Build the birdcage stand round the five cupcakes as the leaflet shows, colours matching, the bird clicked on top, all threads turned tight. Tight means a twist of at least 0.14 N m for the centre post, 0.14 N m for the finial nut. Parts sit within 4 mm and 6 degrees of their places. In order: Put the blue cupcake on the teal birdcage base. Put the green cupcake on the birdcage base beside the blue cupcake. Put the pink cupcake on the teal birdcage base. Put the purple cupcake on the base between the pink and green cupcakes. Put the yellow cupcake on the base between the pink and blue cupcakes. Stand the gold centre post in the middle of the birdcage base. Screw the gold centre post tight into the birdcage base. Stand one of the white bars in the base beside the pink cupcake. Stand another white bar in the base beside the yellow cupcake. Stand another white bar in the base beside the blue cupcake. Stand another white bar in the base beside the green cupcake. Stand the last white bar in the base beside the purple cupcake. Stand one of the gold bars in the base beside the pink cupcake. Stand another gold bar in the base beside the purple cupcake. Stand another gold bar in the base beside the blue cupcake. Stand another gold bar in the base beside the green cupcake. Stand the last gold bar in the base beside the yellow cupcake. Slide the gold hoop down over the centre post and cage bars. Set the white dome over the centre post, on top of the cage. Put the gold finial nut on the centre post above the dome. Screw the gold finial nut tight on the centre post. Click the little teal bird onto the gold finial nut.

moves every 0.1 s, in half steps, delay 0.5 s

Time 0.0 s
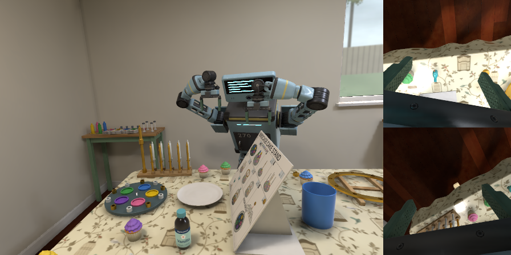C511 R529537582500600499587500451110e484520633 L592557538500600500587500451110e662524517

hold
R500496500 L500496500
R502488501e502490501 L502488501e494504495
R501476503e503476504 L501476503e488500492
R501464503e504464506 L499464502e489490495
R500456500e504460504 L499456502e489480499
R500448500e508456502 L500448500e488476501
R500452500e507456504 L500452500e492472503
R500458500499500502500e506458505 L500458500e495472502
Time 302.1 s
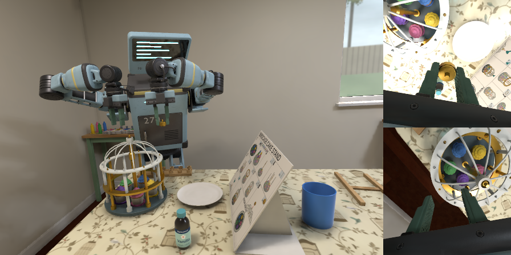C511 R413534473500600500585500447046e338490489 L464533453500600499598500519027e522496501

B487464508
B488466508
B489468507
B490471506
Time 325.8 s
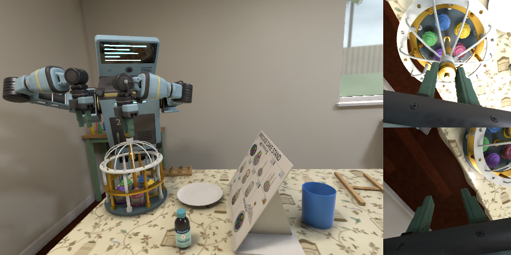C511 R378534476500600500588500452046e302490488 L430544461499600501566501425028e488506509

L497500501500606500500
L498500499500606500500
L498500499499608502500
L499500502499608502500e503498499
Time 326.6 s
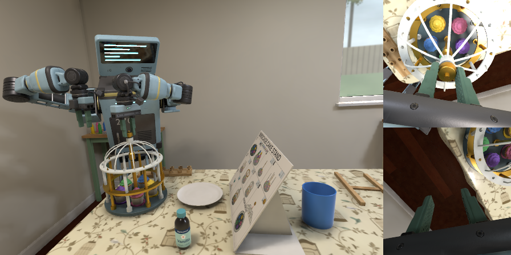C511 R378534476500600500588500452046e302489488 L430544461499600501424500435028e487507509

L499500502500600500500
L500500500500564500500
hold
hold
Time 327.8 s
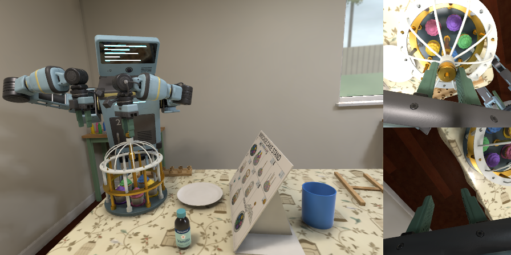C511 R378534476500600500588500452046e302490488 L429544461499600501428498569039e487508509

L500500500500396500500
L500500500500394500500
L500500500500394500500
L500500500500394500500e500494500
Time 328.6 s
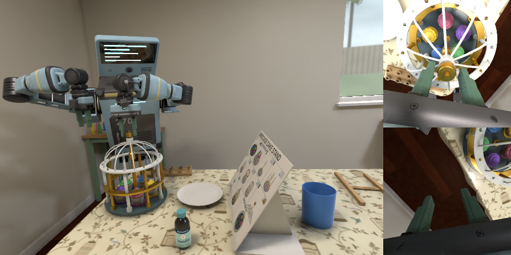C511 R378534476500600500588500452046e302490488 L429544461499600501401499486039e488508509

L500500500500394500500
L500500500500394500500e502496501
L500500500500394500500
L500500500500394500500
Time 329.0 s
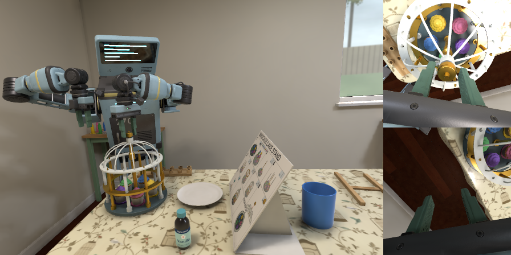C511 R378534476500600500588500452046e302490488 L429544461499600501440500420039e487507509

L500500500500394500500e500496500
L500500500500394500500
L500500500500394500500
L500500500502394501500e500494500
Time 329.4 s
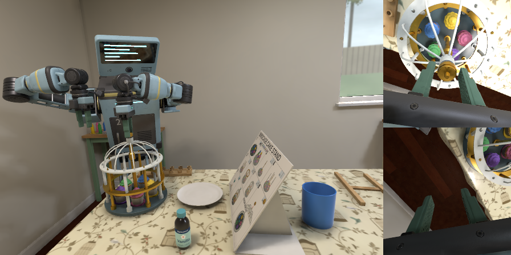C511 R378534476500600500588500452046e302490488 L429544461499600501523501403039e488506509

L500500500502394501500
L500498500500394500500
L500498500501394498500
L500500500500396500500e498492499
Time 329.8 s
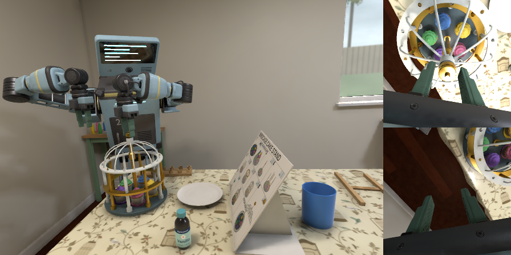C511 R378534476500600500588500452046e302490488 L429544461499600500580501440039e488506509

L500502500500394500500
L502500501500394500500
L500500500500394500500
L500500500500394500500e503490504
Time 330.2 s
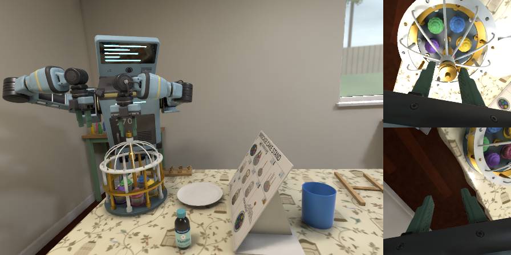C511 R378534476500600500588500452046e302490488 L429544461499600501597501524039e488505509

L500500500500394500500
L500498500500418500500
L500502500500458500500
hold
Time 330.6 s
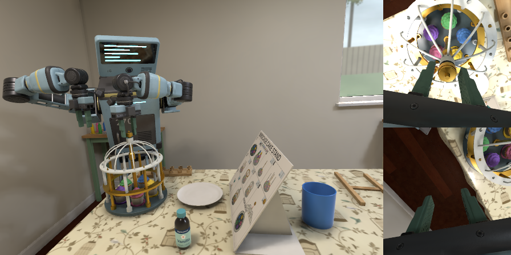C511 R378534476500600500588500452046e302490488 L429544461499600501561500580039e488504509

hold
L500500500500502500495
hold
L500500500500500500495
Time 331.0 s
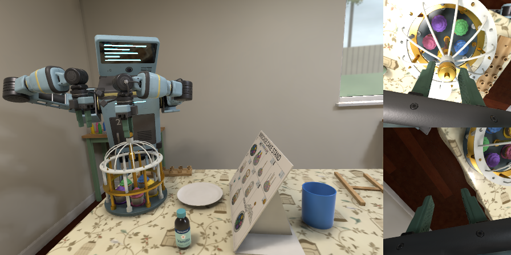C511 R378534476500600500588500452046e302489488 L429544461499600501499499600039e488503509

hold
L500500500500500500495
hold
hold
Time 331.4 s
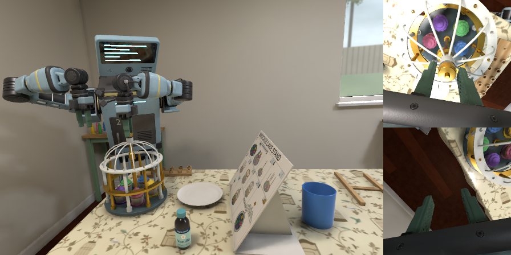C511 R378534476500600500588500452046e302490488 L429544461499600500498500600034e488503509

hold
L500500500500524500495
L500500500500566500500
L500500500500594500500
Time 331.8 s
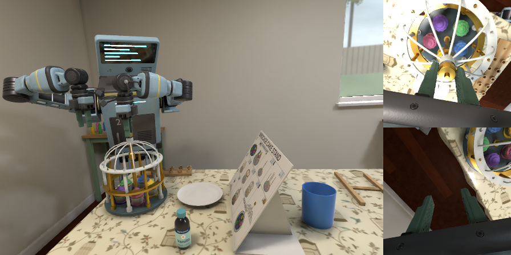C511 R378534476500600500588500452046e302490488 L429544461499600500498500600028e488503509

L500502500500604500500e502500501
L500502500500606500500
L500500500500606500500
L500500500500606500500
L500502500500606500500
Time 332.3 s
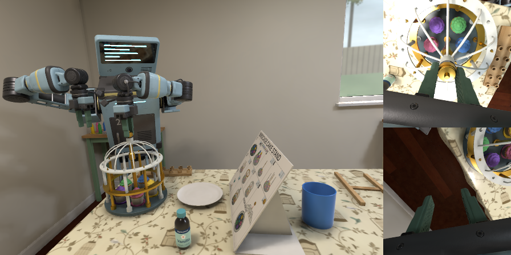C511 R378534476500600500588500452046e302490488 L429544461499600500529500596028e488504509

L498502499500606500500e498500499
L498502499500606500500
L500502500500608500500
L498502499500608500500
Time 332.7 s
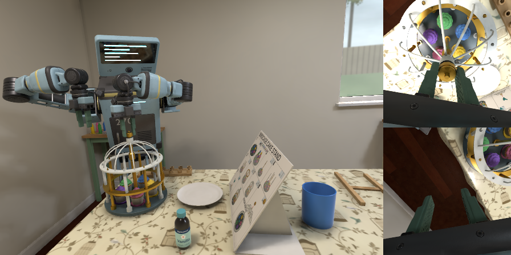C511 R378534476500600500588500452046e302490488 L430544461499600501592501539028e488505509

L498502499500606500500e496502498
L498502499500606500500
L500502500500606500500
L500502500500606500500e500502500
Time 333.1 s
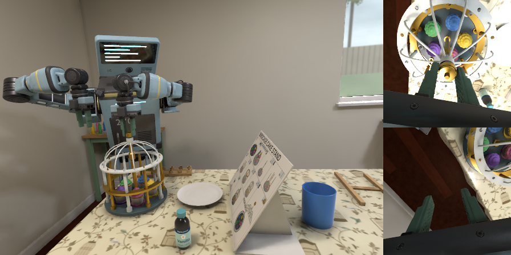C511 R378534476500600500588500452046e302490488 L430544461499600501593501462028e488506509

L500500500500606500505
L500500500500606500500
L500502500500606500500
L500502500500606500500e502498501
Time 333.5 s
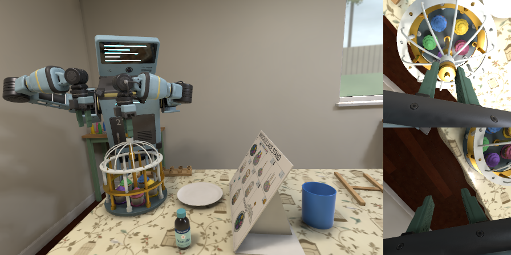C511 R378534476500600500588500452046e302490488 L429544461499600501548501412027e488506509

L500502500500606500500
L500502500500606500500
L500502500500608500500
L498502499500606500500
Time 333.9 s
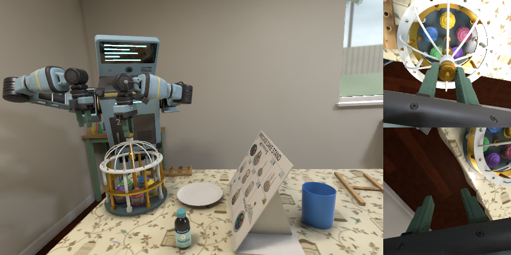C511 R378534476500600500588500452046e302489488 L429544461499600501472500404027e488507509

L498502499500606500500e500498500
L500502500502606501500
L498502499502606501500
L498502499500606500500
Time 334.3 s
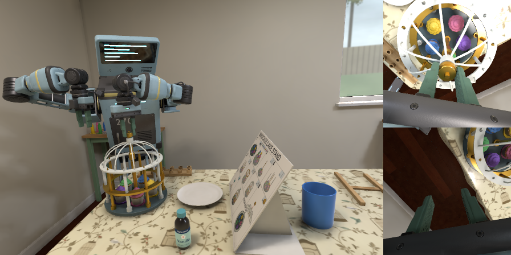C511 R378534476500600500588500452046e302490488 L430544461499600500412500452027e488507509

L498502499499584502500
L498502499499542502500
hold
hold
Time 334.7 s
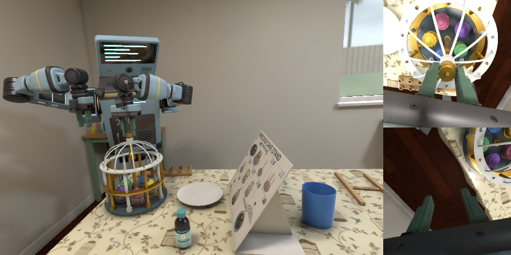C511 R378534476500600500588500452046e302490488 L430545461499600501407499538027e487508509

L498500499500498500512
hold
hold
hold
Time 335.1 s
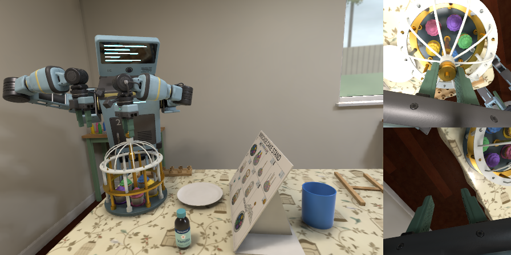C511 R378534476500600500588500452046e302490488 L430545461499600500428499570027e487508509

L502500501500492500500
L500500500500456500500e502494501
L500500500500418500500
L500500500500398500500
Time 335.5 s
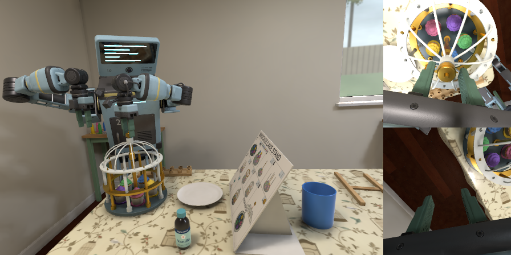C511 R378534476500600500588500452046e302490488 L429545461499600501428499569039e487508508

L500500500500394500500e503496504
L500500500500394500500
L500500500500394500500
L500504500500394500500
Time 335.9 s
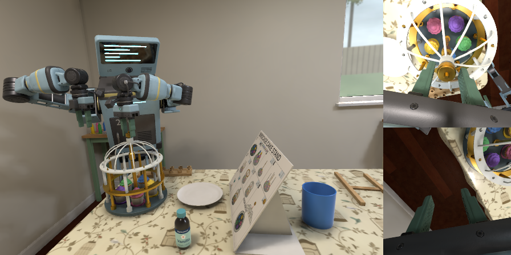C511 R378534476500600500588500452046e302490488 L429545461499600501415499552039e487508509

L500500500500394500500e504494502
L500498500500394500500
L500498500500394500500
L500500500500394500500
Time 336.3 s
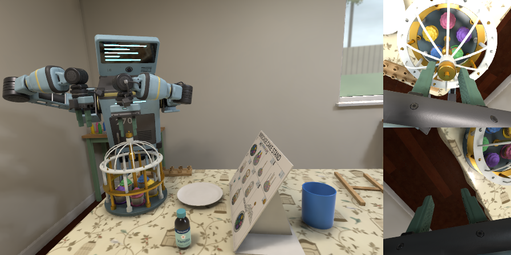C511 R378534476500600500588500452046e302489488 L429544461499600501403499477039e488507509

L500502500500394500500e500494500
L500500500500394500500
L500498500500394500500
L500500500502394501500
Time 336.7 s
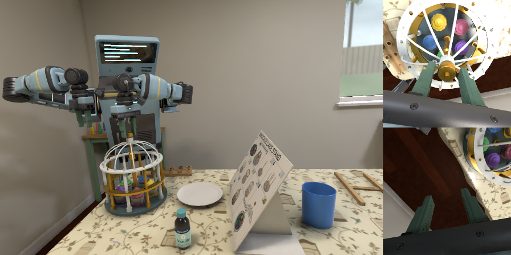C511 R378534476500600500588500452046e302490488 L429545461499600501447500415039e488507509

L500500500502394501500e500494500
L500500500501394498500
L500500500501394498500
L500500500500394500500e502496501
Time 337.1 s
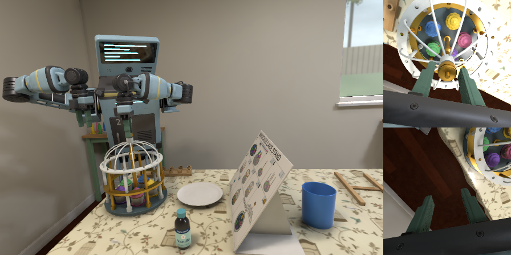C511 R378534476500600500588500452046e302489488 L429545461499600500533501405039e488506509

L501500498500394500500
L500500500500394500500
L500500500500394500500e502494501
L500500500500394500500
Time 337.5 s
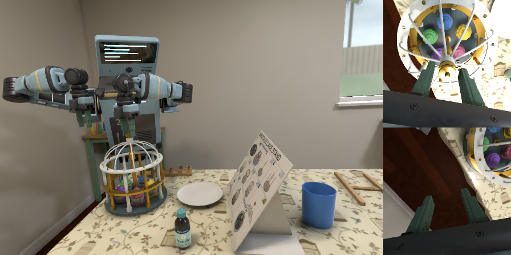C511 R378534476500600500588500452046e302490488 L429545461499600501585501447039e488506509

L500500500500394500500
L500500500500394500500
L500500500500394500500e503490504
L500500500500394500500
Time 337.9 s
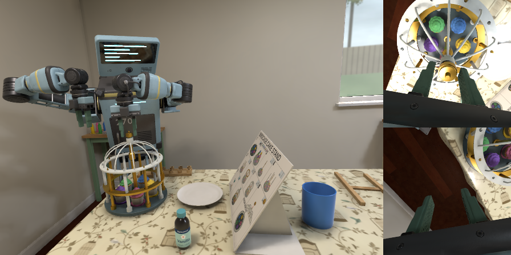C511 R378534476500600500588500452046e302490488 L429545461499600501597501523039e488505509

L500498500500400500500
L502504501500436500500
hold
L500500500
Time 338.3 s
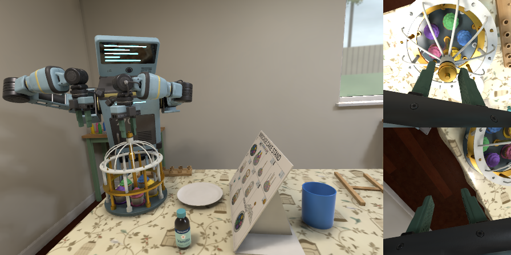C511 R378534476500600500588500452046e302490488 L429545461499600501544500590039e488504509

L500500500500500500495
hold
L500500500500500500495
hold
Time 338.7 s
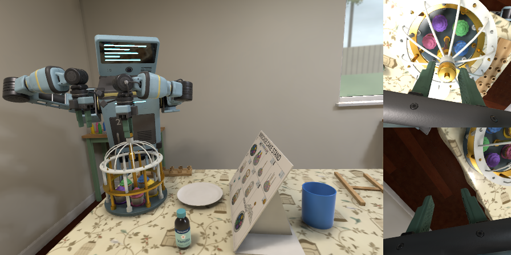C511 R378534476500600500588500452046e302489488 L429545461499600501498499600039e488503509

L500500500500500500495
hold
L500500500500508500500
L500500500500544500495
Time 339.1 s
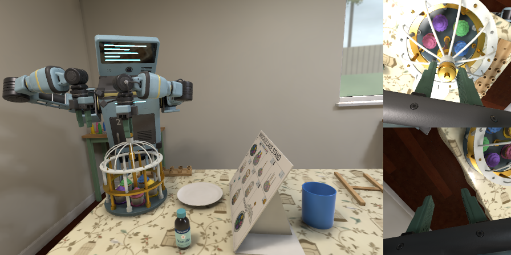C511 R378534476500600500588500452046e302489488 L429545461499600501498499600029e488504509

L500500500500582500500
L500500500500602500500e500498500
L500500500500606500500
L500500500500606500500
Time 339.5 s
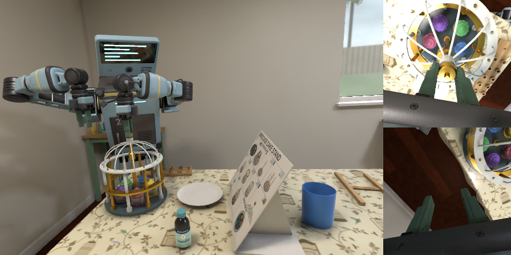C511 R378534476500600500588500452046e302489488 L429545461499600500500499600027e488504509

L500500500500606500500
L500500500500606500500
L498500499500608500500e496502498
L498500499500606500500
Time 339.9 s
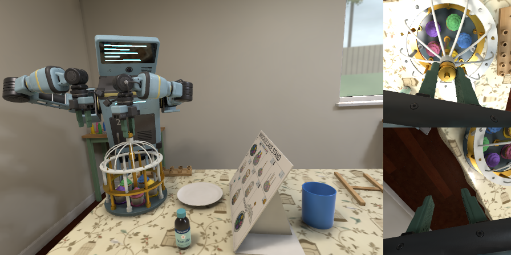C511 R378534476500600500588500452046e302490488 L430545461499600501555500584027e488504509

L500500500500606500500
L500500500500606500500e500500500
L500500500500606500500
L500500500500606500500
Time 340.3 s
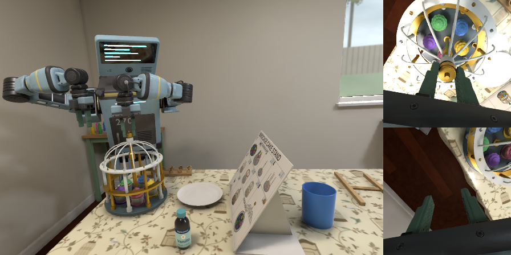C511 R378534476500600500588500452046e302490488 L430545461499600501598501520027e488506509

L498500499500606500500
L498500499500606500500e498500499
L500500500499606502500
L500500500499606502500
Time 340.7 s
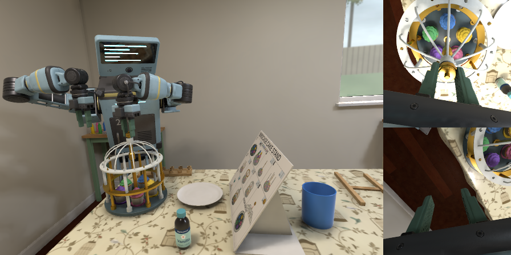C511 R378534476500600500588500452046e302490488 L430545461499600501578501437027e488506509

L498500499500606500500e498500499
L498500499500606500500
L500500500500606500500
L500500500500606500500
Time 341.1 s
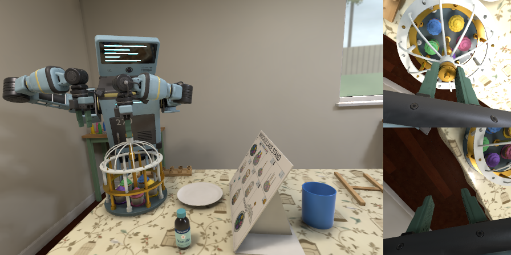C511 R378534476500600500588500452046e302490488 L430545461499600501511501401027e488507509

L498500499500606500500e501498503
L497500501500606500500
L499500502500606500500
L500500500502608501500
